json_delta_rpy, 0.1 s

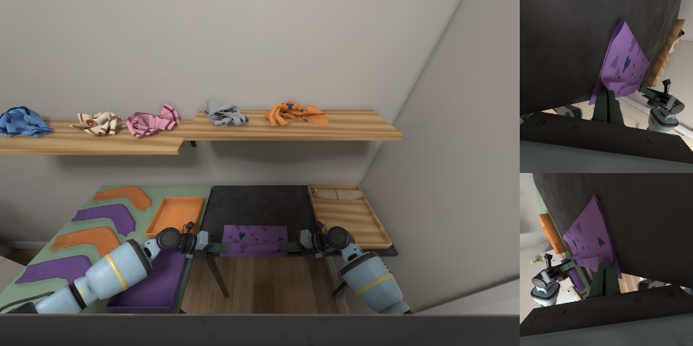R 411 -99 19, 14 78 -61, -13 -60 -79, 2. L 408 139 18, 14 -77 -62, 11 -62 78, 2. Base. Head 0 42. Camera 110 0 680, 74 0 -67, 0 -100 0

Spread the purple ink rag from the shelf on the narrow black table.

{"right": {"position": {"x": -0.1, "y": 0.3, "z": -0.9}, "grip": 0.03}, "left": {"position": {"x": 0.1, "y": -0.1, "z": -1.3}, "grip": 0.03}}
